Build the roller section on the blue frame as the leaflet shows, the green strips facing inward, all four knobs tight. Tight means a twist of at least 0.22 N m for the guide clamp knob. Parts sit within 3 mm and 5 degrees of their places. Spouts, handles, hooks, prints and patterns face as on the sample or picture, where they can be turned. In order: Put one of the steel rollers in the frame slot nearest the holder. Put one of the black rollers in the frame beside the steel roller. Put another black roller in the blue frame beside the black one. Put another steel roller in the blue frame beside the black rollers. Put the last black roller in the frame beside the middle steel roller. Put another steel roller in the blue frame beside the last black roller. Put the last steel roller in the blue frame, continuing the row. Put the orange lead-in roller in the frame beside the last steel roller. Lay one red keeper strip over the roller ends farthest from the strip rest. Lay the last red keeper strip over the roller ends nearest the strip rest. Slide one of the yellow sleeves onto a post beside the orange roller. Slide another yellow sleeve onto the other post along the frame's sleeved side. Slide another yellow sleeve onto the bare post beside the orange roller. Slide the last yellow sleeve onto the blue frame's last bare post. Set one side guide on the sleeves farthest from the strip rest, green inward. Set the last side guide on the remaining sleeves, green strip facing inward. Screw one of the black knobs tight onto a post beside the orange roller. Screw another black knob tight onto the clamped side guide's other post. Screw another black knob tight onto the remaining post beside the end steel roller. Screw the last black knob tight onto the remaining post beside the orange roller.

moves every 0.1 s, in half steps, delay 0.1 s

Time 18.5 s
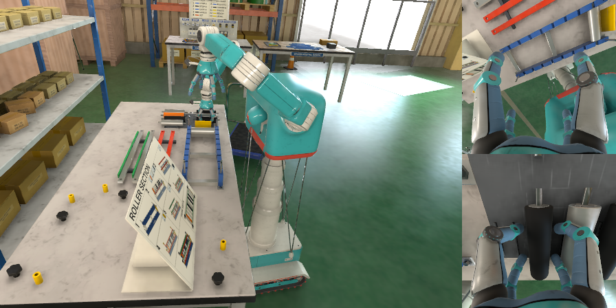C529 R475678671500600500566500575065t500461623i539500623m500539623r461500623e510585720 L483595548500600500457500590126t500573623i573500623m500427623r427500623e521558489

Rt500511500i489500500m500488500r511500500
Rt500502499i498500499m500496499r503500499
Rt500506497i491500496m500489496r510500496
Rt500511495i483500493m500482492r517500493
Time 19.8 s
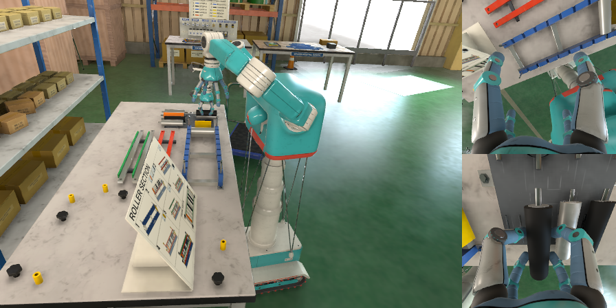C529 R475664671500600500566500575050t500468622i531500622m500531623r469500622e517584723 L489600538500600500457500590126t500573623i573500623m500427623r427500623e525560480

R503396463 L548534418
R502424432 L549536416e569522428
R501454405 L549534416
R499478393 L549532416
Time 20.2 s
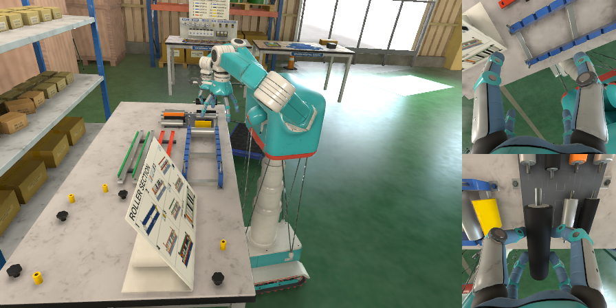C529 R475645660500600500566500575050t500468622i531500622m500531623r469500622e516581722 L499608520500600501457499590126t500573623i573500623m500427623r427500623e537565463

R499490390 L549534416
R501496388e412458413 L549534416
R502498387e417460404 L549534419
R502498387e426466399 L549534416
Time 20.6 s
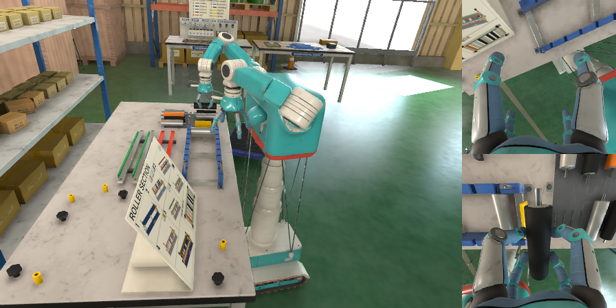C529 R475644637500600501566500575050t500468622i531500622m500531623r469500622e497572706 L510616503500600501457499590126t500573623i573500623m500427623r427500623e555572451

R501498388e434476396 L549534416
R501508391499498499500e443486393 L549534419
R502524398 L549534419
R501550419 L546532422
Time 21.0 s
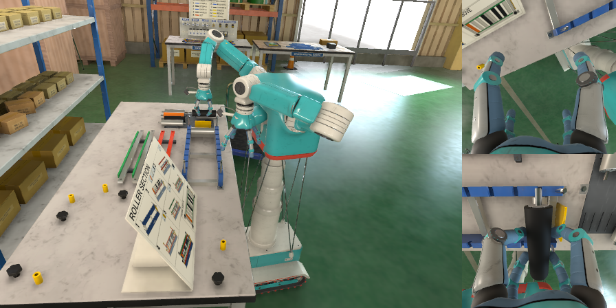C529 R475646613500600500565499576050t500468622i531500622m500531623r469500622e482566683 L520624485500600501457499590126t500573623i573500623m500427623r427500623e577578445

R501570445 L542528429
R500568472499500501500 L535522445
R501552490 L525514460
R501526499 L514506480
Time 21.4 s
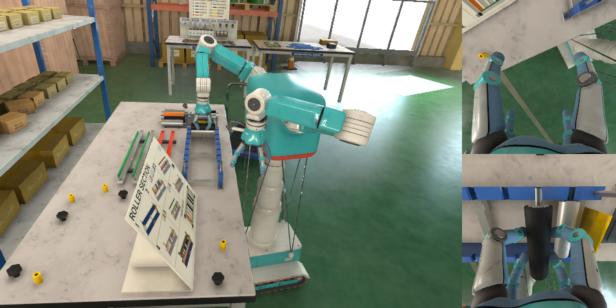C529 R475660602500600500565500576050t500468622i531500622m500531623r469500622e474572667 L528630471500600501457499590126t500573623i573500623m500427623r427500623e595582446

R501506501 L506500494
Ri485499496m499484495r516499495
Ri485499496m499484495r516499495
R501498501i485499496m499484495r516499495
R501508501i485499495m499484494r516499494 L500498500
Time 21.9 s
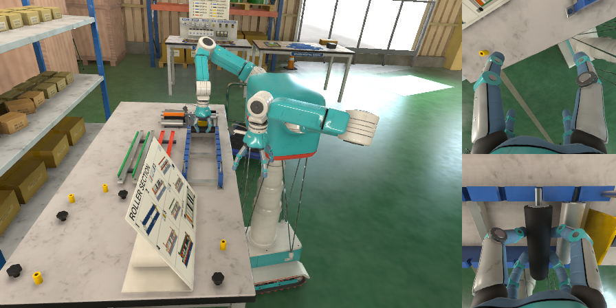C529 R475662602500600500565500576050t500468622i531500622m500531623r469500622e472574666 L529631470500600501457499590126t500573623i573500623m500427623r427500623e598582447

R500518503i485499495m499484494r516499494
R500522503i485499495m499484494r516499494
R501522501i485499496m499484495r516499495
R501522501i485499495m499484495r516499495e494508489
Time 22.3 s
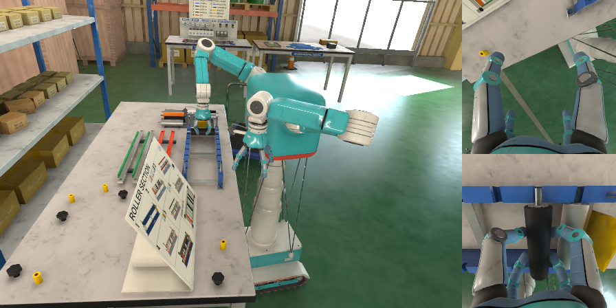C529 R475666603500600500565500576050t500468622i531500623m500531622r469500622e471576665 L529631469500600501457500590126t500573623i573500623m500427623r427500623e598582447

R500518500i485498495m499484495r516498495
R500510500i485498495m499484495r516498495
Ri485498495m499484495r516498495
Ri485498495m499484494r516498494
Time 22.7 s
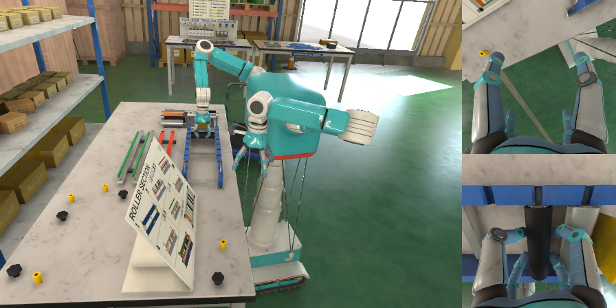C529 R475670603500600500565500576050t500468622i531500623m500531623r469500622e470578663 L529631469500600501457499590126t500573623i573500623m500427623r427500623e598582447

Ri485498495m499484494r516498494
Rt500508497i489499496m499488496r512499496
R501498501t500503499i496500499m500496499r504500499
Rt500499500i501500500m500501500r499500500
Rt500498500i502500500m500502500r498500500
Rt500497500i503500500m500503500r497500500
hold
Rt500498500i502500500m500502500
Rm500502500r499500500
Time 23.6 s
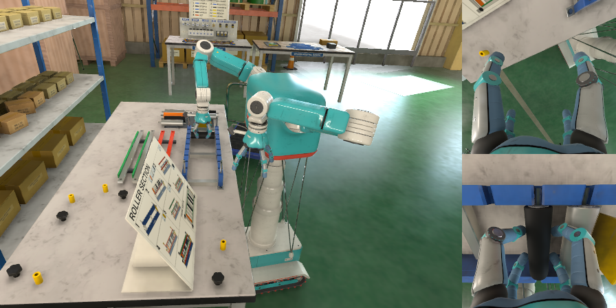C529 R475671603500600500565500576056t500465622i534500623m500534623r465500622e470578663 L529631469500600501457500590126t500573623i573500623m500427623r427500623e598582447

Rt500501500
Rt500501500
hold
hold
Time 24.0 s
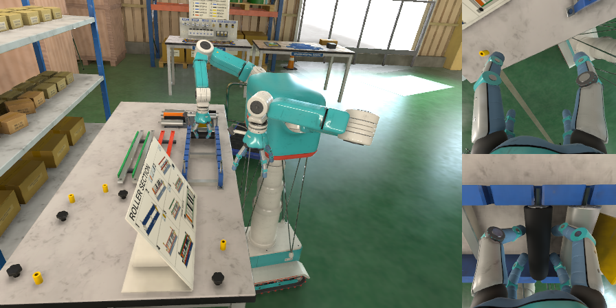C529 R475671603500600500565500576057t500464622i535500623m500535623r465500622e470578663 L529631469500600501457500590126t500573623i573500623m500427623r427500623e598582447

R503472500
R501444501
R497420506t500499500i501500500m500501500
R490412516t500496500i504500500m500504500r496500500
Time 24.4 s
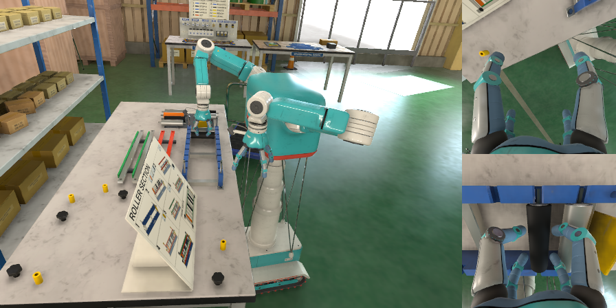C529 R475665603500600500565500576058t500465622i535500623m500536623r465500622e472575665 L529631469500600501457500590126t500573623i573500623m500427623r427500623e598582447

R473422538t500496501i505500501
R456444561
R445472575500502500500r498500501
R440490581i501500500e527508566
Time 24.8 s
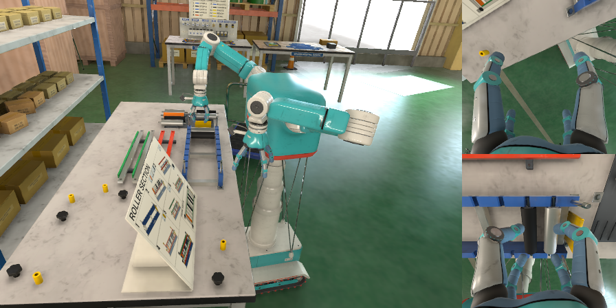C529 R471651608500600500565500576064t500461623i538500623m500539623r462500622e478569677 L529631469500600501457499590126t500573623i573500623m500427623r427500623e598582447

R438498582
R440498581
R441498582
R440496584501500501500
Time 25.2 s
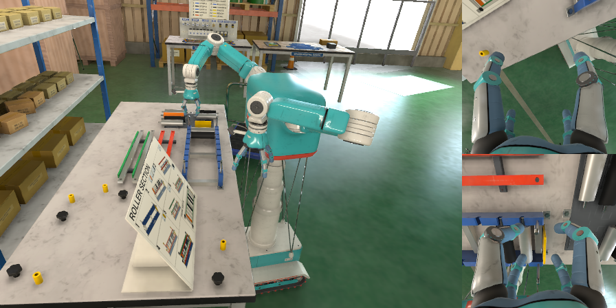C529 R457649628500600499566500575065t500461623i540500623m500539623r460500623e483572691 L529631469500600501457499590126t500573623i573500623m500427623r427500623e598582447

R440498584
R440498581
R441498582e513510521
R441500582e510508516
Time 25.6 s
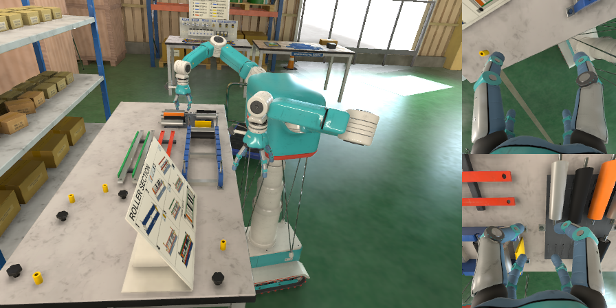C529 R443649645500600500566500575065t500461623i540500623m500539623r460500623e487576699 L529631470500600501457499590126t500573623i573500623m500427623r427500623e598582447

R442510578
R447528574
R456550558
R469564540
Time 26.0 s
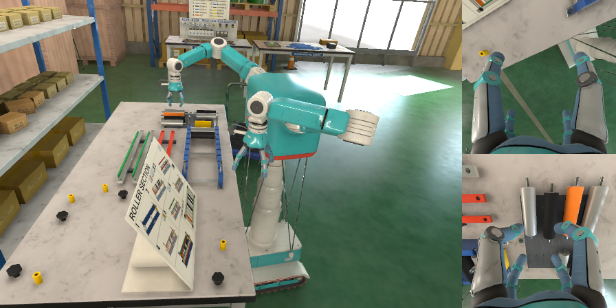C529 R431652662500600500566500575065t500461623i540500623m500539623r460500623e488579702 L529631470500600501457499590126t500573623i573500623m500427623r427500623e598582447

R485560521
R496546510
R501522501
R501504499
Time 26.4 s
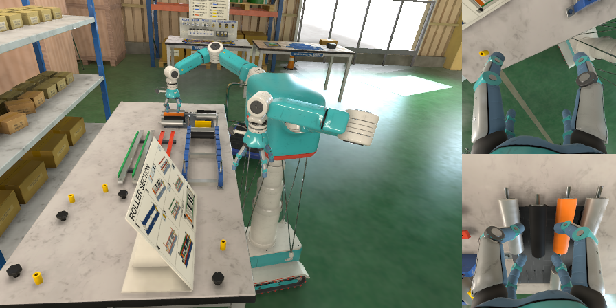C529 R426665668500600500566500575065t500461623i540500623m500539623r460500623e485585701 L529631470500600501457500590126t500573623i573500623m500427623r427500623e598582447

R501498499
hold
hold
hold
R507512499
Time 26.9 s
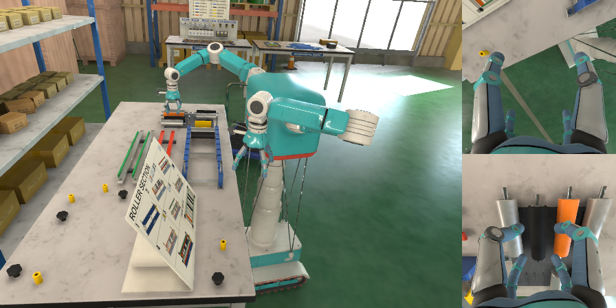C529 R426666668500600500566500575065t500461623i540500623m500539623r460500623e485586701 L529631470500600501457500590126t500573623i573500623m500427623r427500623e598582447

R513530499
R511540500
R506538500
R503534500
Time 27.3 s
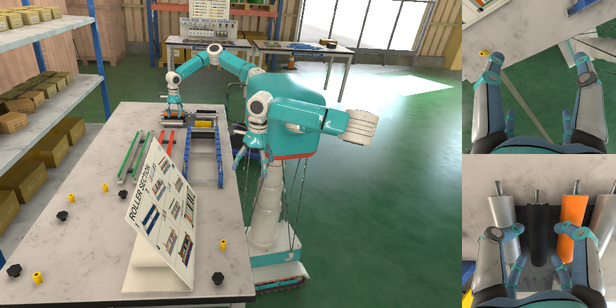C529 R428672668500600500566500575065t500461623i540500623m500539623r460500623e485588701 L529631470500600501457500590126t500573623i573500623m500427623r427500623e598582447

R500528500e491506492
R500516500
hold
hold
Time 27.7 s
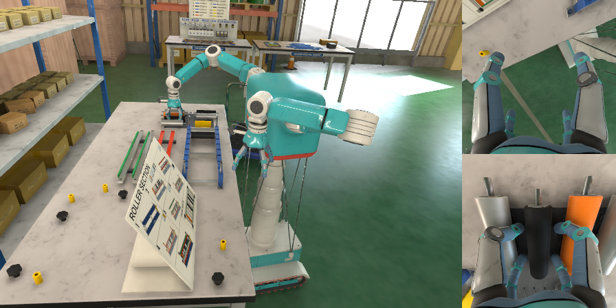C529 R428678667500600500566500575065t500461623i540500623m500539623r460500623e483589700 L529631469500600501457500590126t500573623i573500623m500427623r427500623e598582447

R501498501t500505500i496500500m500496501r504500500
Rt500512500i488500500m500489501r512500500
Rt500513500i488500500m500488501r512500500
Rt500506500i488500500m500488500r512500500
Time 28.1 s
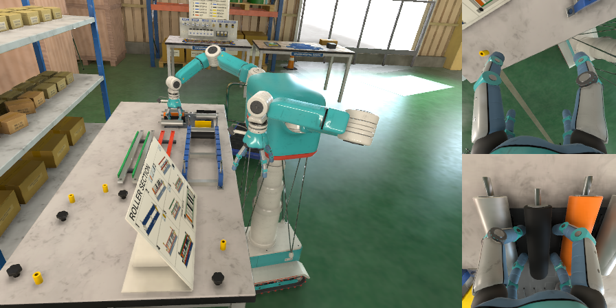C529 R428678667500600500566500575054t500467624i534500623m500534624r466500624e483589700 L529631469500600501457500590126t500573623i573500623m500427623r427500623e598582447

Rt500504498i496500498m500495498r505500498
Rt500509496i489500495m500488495r512500495
Rt500514494i483500492m500482492r518500492
Ri484500494m500483493
